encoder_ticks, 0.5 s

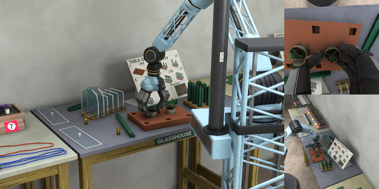R joints -7 37 30 113 -27 36 -54, 572 325 65, -1 4 -100, -31 95 4, 46, tips 0 -34 176, 30 30 178, 0 36 179, -30 30 178. Torso joints 470. Base. Camera -1418 648 792, 94 -13 -31, -14 -99 -1
1963,2473,2392,3333,1740,2457,1438,46,0,-34,176,30,30,178,0,36,179,-30,30,178,470,0,0,2048

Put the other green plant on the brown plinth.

1961,2476,2389,3334,1738,2452,1440,30,0,-26,174,30,28,177,0,26,177,-30,29,178,470,0,0,2048
